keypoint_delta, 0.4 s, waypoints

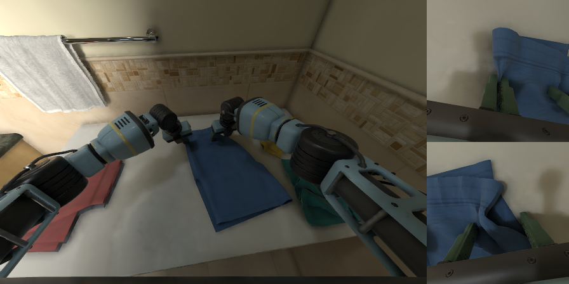R 33 487 507, -19 95 25, 92 8 38, 72. L -130 477 469, 19 92 36, 94 -27 19, 5. Base. Head 0 46. Camera 1284, 0 72 70, 100 0 0

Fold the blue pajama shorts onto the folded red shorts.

R494503497510498505479499493 L500500501503499500495502498 B500500500 E500500
